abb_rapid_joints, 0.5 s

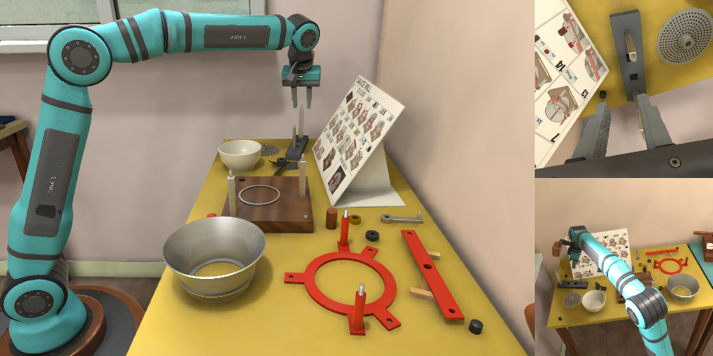R joints 30 18 75 15 76 -55, 800 -358 177, 30 12 -95, -39 92 -1, 31. Base. Camera -187 -900 455, 74 51 -43, 56 -83 -2
MoveAbsJ [29.8,17.5,75.2,15.1,75.8,-55.3], vmax, fine, tool0;
g_MoveTo 31.4;
Set_base [0.0,0.0,0.0];

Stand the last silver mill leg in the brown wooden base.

MoveAbsJ [23.2,23.6,66.9,15.3,73.7,-45.5], vmax, fine, tool0;
Set_base [0.0,-0.1,0.0];
